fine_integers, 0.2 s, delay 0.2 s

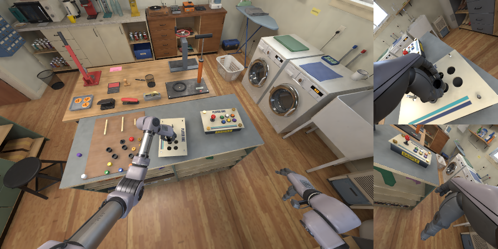R 399 -420 194, 0 0 -100, 100 0 0, 96, tips 15 -12 123, 26 105 124, 5 106 125, -16 106 122, -40 102 103. L 562 201 102, 1 0 -100, -31 95 0, 26, tips 15 -25 124, 22 -66 125, 5 -66 125, -12 -43 56, -28 -40 51. Base. Head 11 57. Camera 228 14 855, 53 11 -84, 20 -98 0
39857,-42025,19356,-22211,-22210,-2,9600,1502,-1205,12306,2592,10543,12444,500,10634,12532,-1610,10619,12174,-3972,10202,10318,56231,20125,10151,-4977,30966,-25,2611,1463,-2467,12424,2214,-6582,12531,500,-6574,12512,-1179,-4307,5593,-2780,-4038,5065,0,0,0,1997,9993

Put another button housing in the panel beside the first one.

39836,-42050,19368,-22212,-22208,-4,9600,1499,-1201,12307,2592,10539,12445,500,10631,12533,-1610,10615,12175,-3972,10200,10320,56185,20067,9011,-4979,30968,-28,1145,1710,-4508,11828,2119,-5439,12213,500,-5610,12165,-1171,-4315,5595,-2758,-4046,5058,20,13,0,1974,9998
